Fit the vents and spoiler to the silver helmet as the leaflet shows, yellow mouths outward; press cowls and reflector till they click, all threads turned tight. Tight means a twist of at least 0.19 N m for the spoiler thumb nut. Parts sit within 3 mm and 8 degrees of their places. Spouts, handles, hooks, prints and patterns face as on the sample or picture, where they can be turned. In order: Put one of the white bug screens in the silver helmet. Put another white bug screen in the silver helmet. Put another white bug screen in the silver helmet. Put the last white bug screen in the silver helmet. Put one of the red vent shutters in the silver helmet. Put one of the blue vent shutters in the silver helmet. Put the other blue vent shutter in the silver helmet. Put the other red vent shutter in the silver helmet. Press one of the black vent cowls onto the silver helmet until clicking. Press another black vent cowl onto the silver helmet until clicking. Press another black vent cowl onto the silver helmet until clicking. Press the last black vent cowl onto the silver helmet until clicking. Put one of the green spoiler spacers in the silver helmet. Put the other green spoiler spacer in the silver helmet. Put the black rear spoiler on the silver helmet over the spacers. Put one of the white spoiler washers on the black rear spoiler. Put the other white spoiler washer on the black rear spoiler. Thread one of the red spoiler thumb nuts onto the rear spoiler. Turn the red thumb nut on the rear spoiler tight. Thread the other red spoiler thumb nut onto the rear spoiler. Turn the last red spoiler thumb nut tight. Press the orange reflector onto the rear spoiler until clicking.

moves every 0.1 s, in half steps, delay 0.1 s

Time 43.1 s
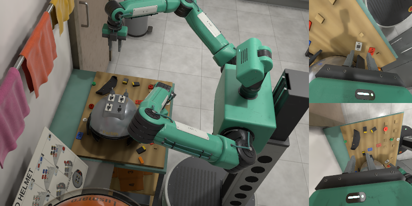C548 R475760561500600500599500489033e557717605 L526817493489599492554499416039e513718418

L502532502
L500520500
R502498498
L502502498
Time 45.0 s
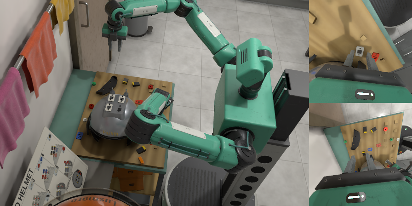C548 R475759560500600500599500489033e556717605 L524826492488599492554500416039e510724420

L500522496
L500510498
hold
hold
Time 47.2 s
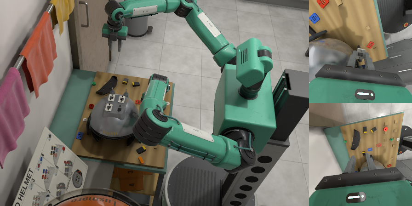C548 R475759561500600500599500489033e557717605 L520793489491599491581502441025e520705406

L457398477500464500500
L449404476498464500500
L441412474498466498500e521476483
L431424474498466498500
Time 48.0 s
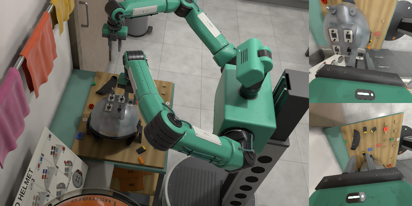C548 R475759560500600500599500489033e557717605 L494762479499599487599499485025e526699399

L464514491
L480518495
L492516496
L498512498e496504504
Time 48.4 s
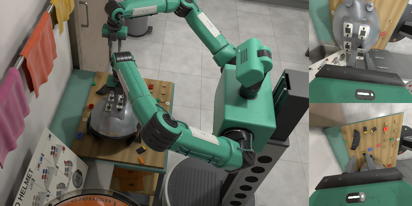C548 R475759560500600500599500489033e557717605 L487765478499599486599500489025e524702400

L502506498e498500506
L502502500
hold
L502500498
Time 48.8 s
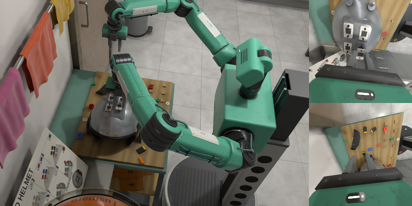C548 R475759560500600500599500489033e557717605 L486766478499599486599500489025e524701400

hold
hold
hold
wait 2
L502500500500498500500
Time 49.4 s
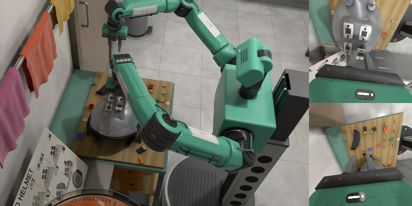C548 R475759560500600500599500489033e557717605 L486766477498599486599500489025e524701400

L504506502
L504508502500498498500
L504508500
L502506498
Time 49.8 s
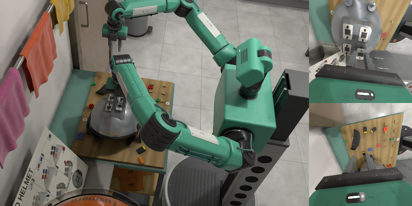C548 R475759561500600500599500489033e557717605 L487768478500599486600499490025e523702401

L502506498
L502506498
L502506498
L502508498
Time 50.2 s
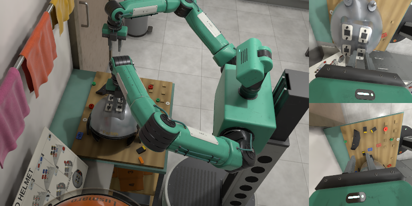C548 R475759560500600500599500489033e557717605 L487770478500599486600499490025e523703401

L502508500
L502508500
L504508498
L504506498
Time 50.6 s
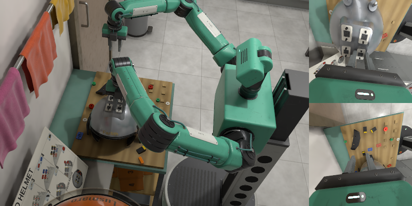C548 R475759560500600500599500489033e557717605 L487772478500599486600499490025e522703401

L502502498
hold
hold
L502500498500500500508
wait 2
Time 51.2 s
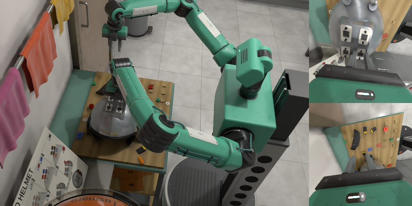C548 R475759560500600500599500489033e557717605 L487772478500599486600499490033e522704401

hold
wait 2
R500498508500504500500 L502486500
R497498520500508500500 L504472500
R491498538500516500500 L516462499502506500500
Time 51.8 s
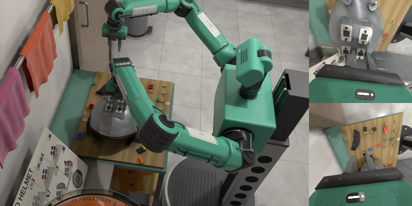C548 R474759562500600500599500487033e557717605 L487770478500599486600499490033e523703401

R486498552500522500500 L532464499504514500500
R482498563500528500500e500504502 L560484502506524498500e511490480
R482498565500528502500e500502500 L586512503508532496500e507498472
R484498555500524502500 L594542501508536496500e499512472
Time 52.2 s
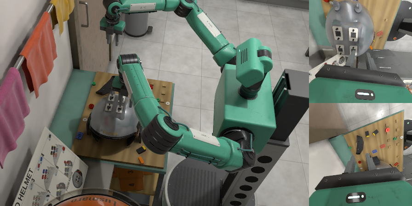C548 R470759575500600499595500469033e558718607 L498767479499599490597498475033e526701396

R489498540502518500500 L588562501508536496500e491524476
R493500524502512500500 L578578499508536496500e483532483
R494498514 L568588500508538496500e478540487
R498498508500504500500 L562592498508538498500e474546491
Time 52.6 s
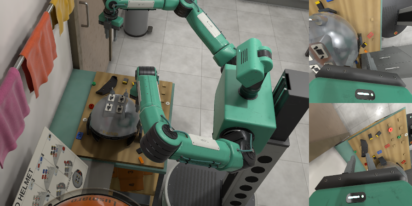C548 R468759582500600500592500460033e558719607 L514782479499600495586498450033e523706392

L556598496508536498500e470550497
L550600496506536498500e468550505
R502496498 L546600497504536498500e468550515
L542594497502534500500
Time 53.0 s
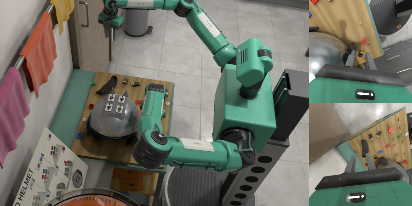C548 R468759582500600500591500459033e558719607 L525804479500600500570500428033e517716393

L534584497502530500500
L524570497500524500500
L516554497500516500500
L510536498500510500500
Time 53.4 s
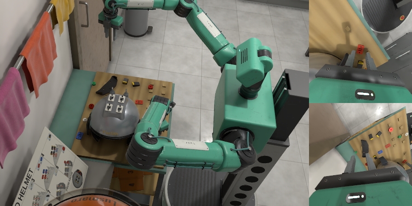C548 R468759582500600500591500459033e558719607 L530819479500600500556500417033e512724397

L504522498
L502510498500502500500
L502504498
hold
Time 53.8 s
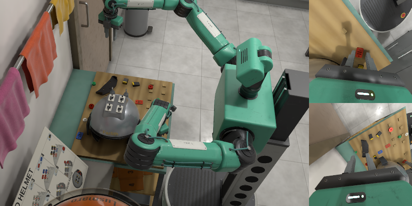C548 R468759582500600500591500459033e558718607 L531822479500600500554500416033e511727398

hold
hold
L498510498e498504502
L498522498e494512502
L500530498e492518506
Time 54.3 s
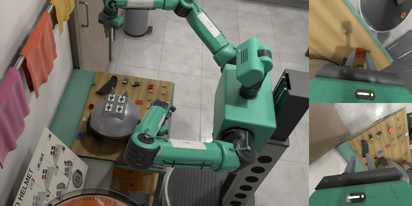C548 R468759582500600500591500459033e558719607 L530825478500600500554500416033e511728398

R502498498 L500530500e490520504
L502522498e494516504
L502510498e498506504
hold
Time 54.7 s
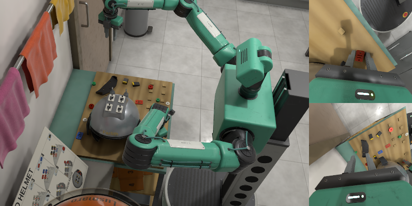C548 R468760582500600500591500459033e558719607 L530830478500600500554500416033e510730400

hold
L502500498502500500496
hold
hold
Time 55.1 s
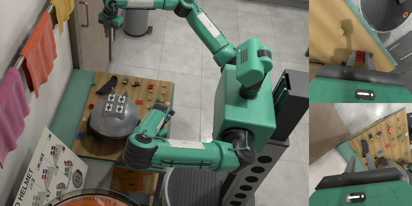C548 R468759582500600500591500459033e558719607 L530830478500600500554500416029e510730399

hold
L502498500500500500494
hold
hold
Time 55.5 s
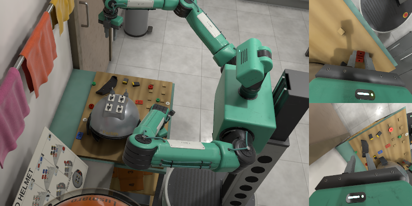C548 R468759582500600500591500459033e558719607 L530830479500600500554500416025e510730400

hold
L500500498500500500497
hold
L502498498
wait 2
L502486500
L500470500
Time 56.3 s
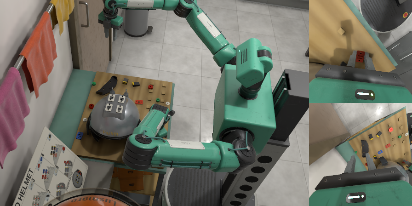C548 R468759582500600500591500459033e558719607 L530830478501600500554500416025e510730399

L498444498500490500500
L492422496500478500500
L482404497500468500500e527448471
L474396497500464500500e531444471
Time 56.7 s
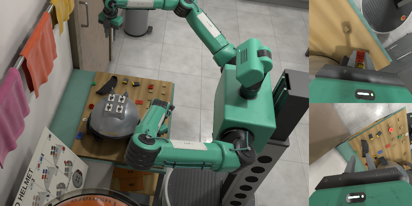C548 R468759582500600500591500459033e558719607 L529817478500600500562500422025e514722394

L466394499500464500500
L460394501500462500500
L456396501498462500500
L454398501498462500500e528458491
